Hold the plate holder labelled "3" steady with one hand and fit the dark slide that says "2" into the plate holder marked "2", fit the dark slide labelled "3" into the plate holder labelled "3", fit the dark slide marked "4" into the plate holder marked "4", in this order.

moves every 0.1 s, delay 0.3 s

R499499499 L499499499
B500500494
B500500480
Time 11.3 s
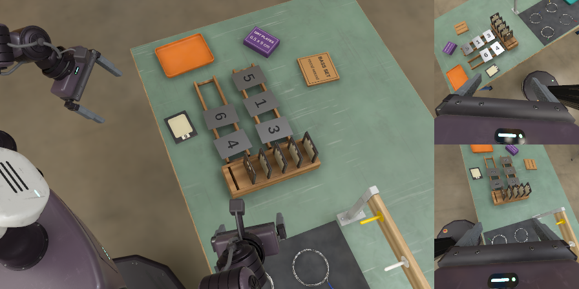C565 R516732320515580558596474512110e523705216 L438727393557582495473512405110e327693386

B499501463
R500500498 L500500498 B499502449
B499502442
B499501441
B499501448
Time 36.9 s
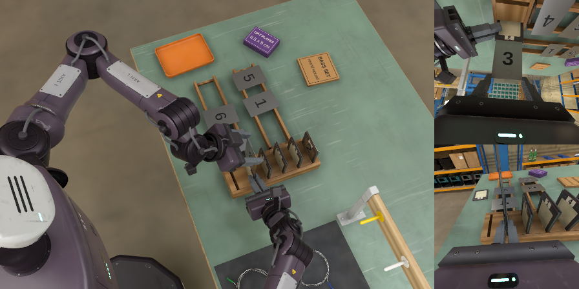C565 R524801373468542585594500535005e511746249 L523767379572564527465499594067e422721419

L499499499
hold
L499501499
L499509499
L499519499
L499526499
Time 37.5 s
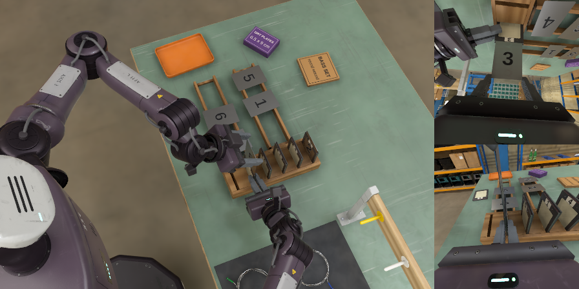C565 R524801373468542585594500535005e511746249 L523768379572564527465500594067e422721419

L499531498
L499530498e498503500
L499528498
L499521499
L499515499
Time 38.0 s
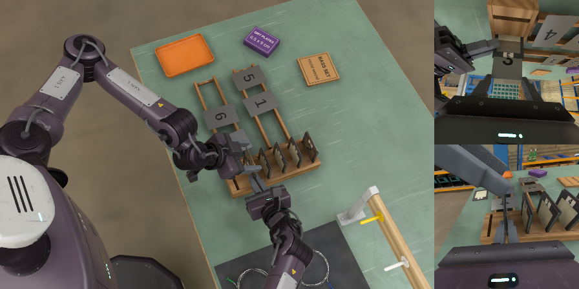C565 R524801373469542585594500535005e511746250 L523783379572564528464499593067e419724419

L499508499
hold
hold
L499501499500500500510
L499500499
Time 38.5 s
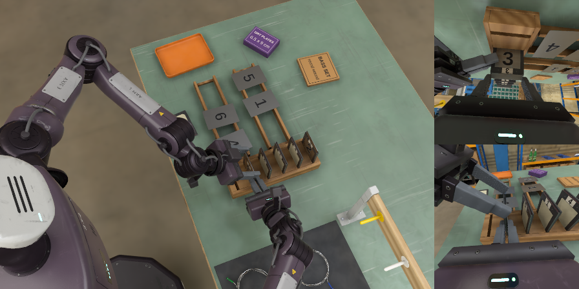C565 R524801373469542585594500535005e511746250 L523789379572564528465500594067e419725419

hold
hold
hold
L499497499500500500505
L499490499
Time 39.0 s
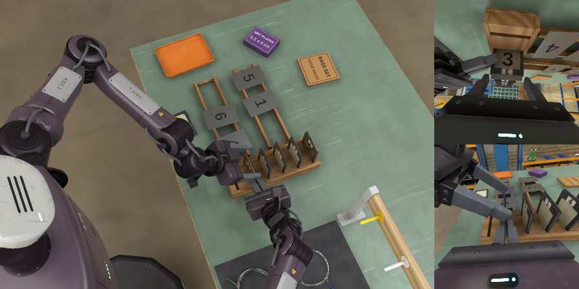C565 R524801373468542585594500535005e511746250 L523789379572564528465500594077e418725419

L497483501
L488477508499500501500
L478476516499499503500
L470486524498499504500e471484507
L465500528498498504500e464482506
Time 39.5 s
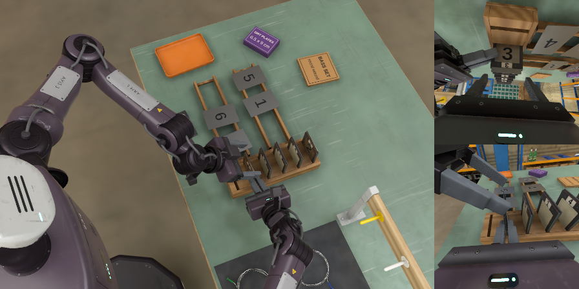C565 R524801373468542585594500535005e511746250 L521783381572564527465500594082e415724420

L466513527498498505500
L470524523498498505500
L477534517498498505500
L485540511498498505500
L492538504498499504500
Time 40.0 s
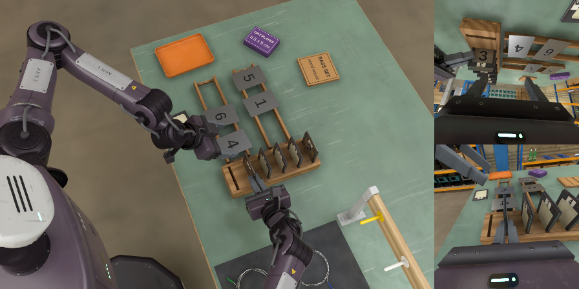C565 R524801373469542585594500535005e511746249 L504785395565571527462500592082e397716422

L497531500499499503500
L498522499
L499512499
L499505499500500500500
L499501499
